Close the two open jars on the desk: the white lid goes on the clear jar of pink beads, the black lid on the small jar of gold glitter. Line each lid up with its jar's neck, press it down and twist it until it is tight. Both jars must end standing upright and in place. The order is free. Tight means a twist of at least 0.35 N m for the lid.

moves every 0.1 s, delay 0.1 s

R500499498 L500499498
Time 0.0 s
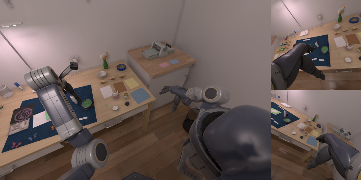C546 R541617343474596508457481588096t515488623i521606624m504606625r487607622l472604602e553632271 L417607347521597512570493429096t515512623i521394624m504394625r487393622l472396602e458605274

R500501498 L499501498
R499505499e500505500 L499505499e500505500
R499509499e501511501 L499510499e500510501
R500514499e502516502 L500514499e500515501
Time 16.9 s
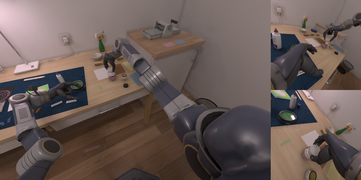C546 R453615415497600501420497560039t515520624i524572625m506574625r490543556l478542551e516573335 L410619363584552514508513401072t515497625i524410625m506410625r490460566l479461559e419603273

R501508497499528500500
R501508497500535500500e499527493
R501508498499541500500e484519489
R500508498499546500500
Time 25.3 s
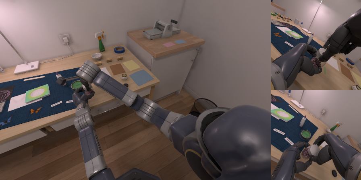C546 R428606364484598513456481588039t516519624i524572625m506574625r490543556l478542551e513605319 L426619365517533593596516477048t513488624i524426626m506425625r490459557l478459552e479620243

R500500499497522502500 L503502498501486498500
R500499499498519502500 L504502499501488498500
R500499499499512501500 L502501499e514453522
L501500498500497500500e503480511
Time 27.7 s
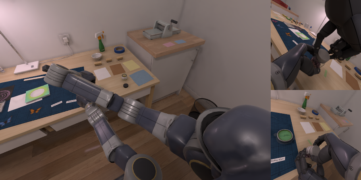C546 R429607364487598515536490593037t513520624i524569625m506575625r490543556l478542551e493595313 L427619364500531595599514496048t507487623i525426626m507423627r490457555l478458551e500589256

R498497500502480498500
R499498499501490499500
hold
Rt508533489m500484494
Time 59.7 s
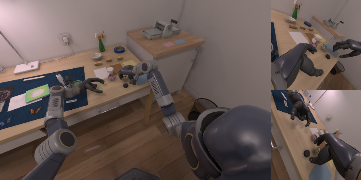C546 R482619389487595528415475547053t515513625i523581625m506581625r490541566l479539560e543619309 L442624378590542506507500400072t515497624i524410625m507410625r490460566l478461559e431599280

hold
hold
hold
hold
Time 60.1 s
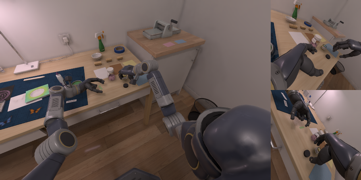C546 R482619389487595528415475547053t515513625i523581625m506581625r490541566l479539560e543619309 L442624378590542506507500400072t515497624i524410625m507410625r490460566l478461559e431599280

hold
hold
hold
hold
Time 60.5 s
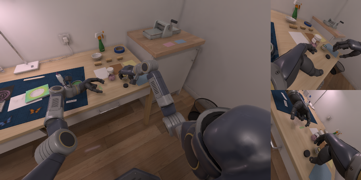C546 R482619389487595528415475547053t515513625i523581625m506581625r490541566l479539560e543619309 L442624378590542506507500400072t515497624i524410625m507410625r490460566l478461559e431599280

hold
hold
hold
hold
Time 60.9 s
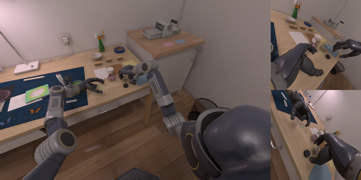C546 R482619389487595528415475547053t515513625i523581625m506581625r490541566l479539560e543619309 L442624378590542506507500400072t515497624i524410625m507410625r490460566l478461559e431599280

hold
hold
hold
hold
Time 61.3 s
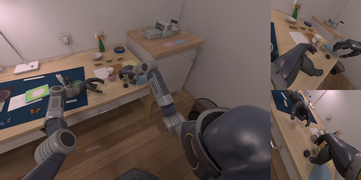C546 R482619389487595528415475547053t515513625i523581625m506581625r490541566l479539560e543619309 L442624378590542506507500400072t515497624i524410625m507410625r490460566l478461559e431599280

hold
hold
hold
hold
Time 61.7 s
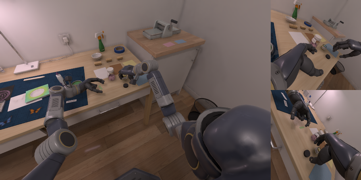C546 R482619389487595528415475547053t515513625i523581625m506581625r490541566l479539560e543619309 L442624378590542506507500400072t515497624i524410625m507410625r490460566l478461559e431599280

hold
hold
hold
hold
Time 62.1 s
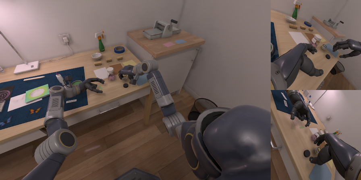C546 R482619389487595528415475547053t515513625i523581625m506581625r490541566l479539560e543619309 L442624378590542506507500400072t515497624i524410625m507410625r490460566l478461559e431599280

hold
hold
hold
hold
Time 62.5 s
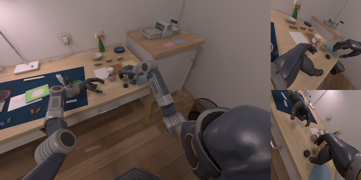C546 R482619389487595528415475547053t515513625i523581625m506581625r490541566l479539560e543619309 L442624378590542506507500400072t515497624i524410625m507410625r490460566l478461559e431599280

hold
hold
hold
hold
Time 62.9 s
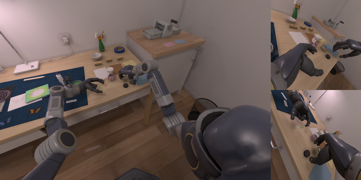C546 R482619389487595528415475547053t515513625i523581625m506581625r490541566l479539560e543619309 L442624378590542506507500400072t515497624i524410625m507410625r490460566l478461559e431599280

R498504502497500498500t500501500i500499500m500499500
R497510505493500496500t500505500i500498500m500498500
R495515508489500495500t500501500i501500500m501500500
R495518510487500494500i501500500m500499500
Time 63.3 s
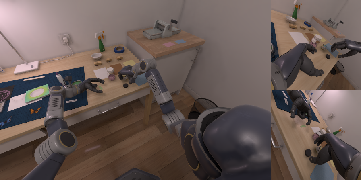C546 R482622391491597521415482549050t515515625i523579625m506580625r490541566l479539560e542617311 L442624378590542506507500400072t515497624i524410625m507410625r490460566l478461559e431599280

R495520511486500494500i500501500
R495520510487500494500
R497517505492500496500i499500500
R499514501
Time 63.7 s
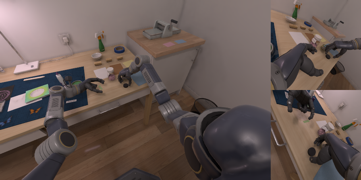C546 R480631395500600501414499551051t515514625i524580625m506580625r490541566l479539560e539609320 L442624378590542506507500400072t515497624i524410625m507410625r490460566l478461559e431599279

R500511499
R500508499
R500504499
R500501499
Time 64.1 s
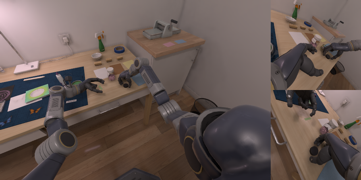C546 R480636395500600500414500551051t515514625i523580625m506579625r490541566l479539560e538609320 L442624378590542506507500400072t515497624i524410625m507410625r490460566l478461559e431599279

R500501499
hold
hold
hold
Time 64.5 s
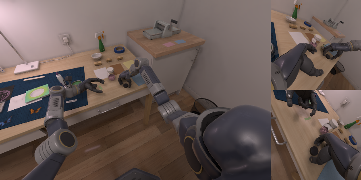C546 R480636395500600500414500551051t515514625i523580625m506579625r490541566l479539560e538609320 L442624378590542506507500400072t515497624i524410625m507410625r490460566l478461559e431599280

hold
Ri501500500
Rt500501499i501499500
Rt500505500i500495500m500495500
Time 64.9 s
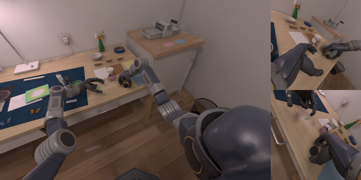C546 R480636395500600500414500551051t515514625i524580625m506579625r490541566l479539560e538609320 L442624378590542506507500400072t515497624i524410625m507410625r490460566l478461559e431599280

R501501499
Rt500505500i500495500m500495500
Rt500505500i500495500m500495500
Ri500495500
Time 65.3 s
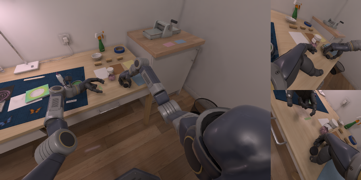C546 R480636395500600500414500551043t515517624i524575625m506574625r490541566l479539560e538609320 L442624379590542506507500400072t515497624i524410625m507410625r490460566l478461559e431599280

R500502500t500505500i500495500m500496500
Ri500495500m500496500
Rt499506500i500495500m500496500
R500502499i500495500m500496500
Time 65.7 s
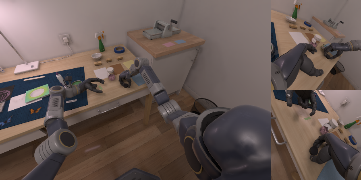C546 R480636396500600500414500551035t516518625i524569626m506569625r490541566l479539560e538609320 L442624379590542506507500400072t515497624i524410625m507410625r490460566l478461559e431599280

Rt499506500i500494500m500495500
R500499499t499503499i500499500m501500500
R500494499t500516497i499494498m500495498r500500499l500500499
R500481499500499501500t502528492i498489496m500489495r500500497l500500497
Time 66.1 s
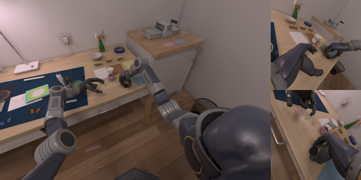C546 R480636395500600500414500551032t515519625i524566626m506567626r490541566l479539560e538609320 L442624378590542506507500400072t515497624i524410625m507410625r490460566l478461559e431599280

R500465499500497501500t504534488i498484494m499484493l501500497
R499462507500496501500t504532489r500500497
R496469520500495501500t504532489i497483494m499483493r500500497l501501498
R494482530500495501500l500500498
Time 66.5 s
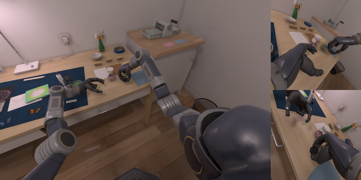C546 R480623398499600500412499547028t515523624i525566625m506567625r490540562l479540556e537604325 L442623378590542506507500400072t515497624i524410625m507410625r490460566l478461559e431599280

R493492535500495501500r500500497l500500498
R493498532500496502500l500500498
R495501524r500501497l500501498
R497502514501499500500
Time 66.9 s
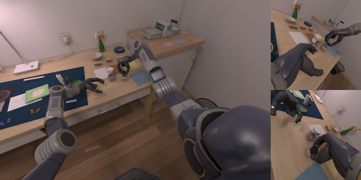C546 R477620412497600498409498541028t516523624i524566625m506566625r490540559l479540554e530586334 L442624378590542506507500400072t515497624i524410625m507410625r490460566l478461559e431599279

R499501505501499500500r500501498l500501498
R500500500
hold
Rr499501499l500501499
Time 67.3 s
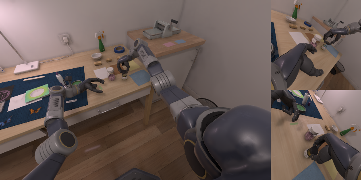C546 R477620416497600499408497540028t516523624i524566625m506566625r490541557l478541552e527579336 L442624378590542506507500400072t515497624i524410625m507410625r490460566l478461559e431599279

hold
hold
hold
hold
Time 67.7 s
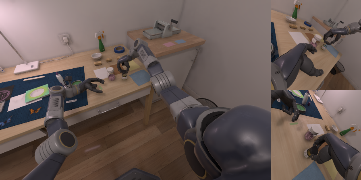C546 R477621416497600499408497540028t516523624i524566625m506566625r490542556l478542551e527579336 L442624378590542506507500400072t515497624i524410625m507410625r490460566l478461559e431599279

hold
hold
hold
hold
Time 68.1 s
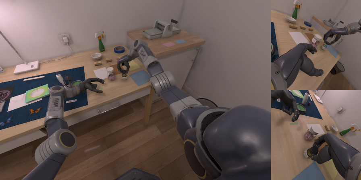C546 R477621416497600499408497540028t516523624i524566625m506566625r490542556l478542551e527579336 L442624378590542506507500400072t515497624i524410625m507410625r490460566l478461559e431599279

hold
hold
hold
R500499498
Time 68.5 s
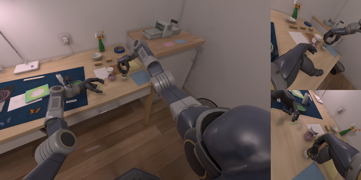C546 R477621416497600499408497540028t516523624i524566625m506566625r490542556l478542551e527579336 L442624378590542506507500400072t515497624i524410625m507410625r490460566l478461559e431599279

hold
hold
hold
hold
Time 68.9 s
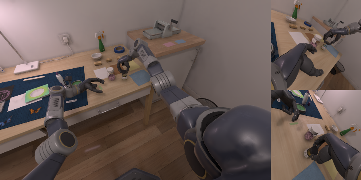C546 R477621416497600499408497540028t516523624i524566625m506566625r490542556l478542551e527579336 L442624378590542506507500400072t515497624i524410625m507410625r490460566l478461559e431599279

hold
hold
hold
R500502497
